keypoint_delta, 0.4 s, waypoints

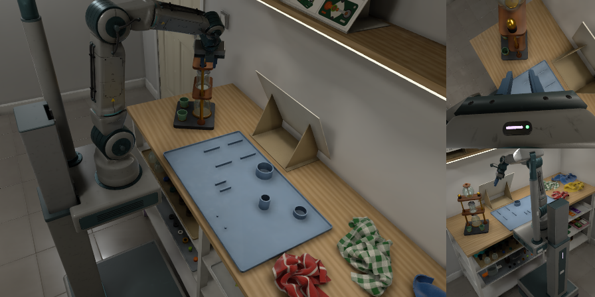R -16 613 1276, -3 87 50, 100 1 4, 34. Base. Camera 1024, 4 63 78, 100 -7 0

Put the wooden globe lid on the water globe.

R512549405501513475501513474 B500500500
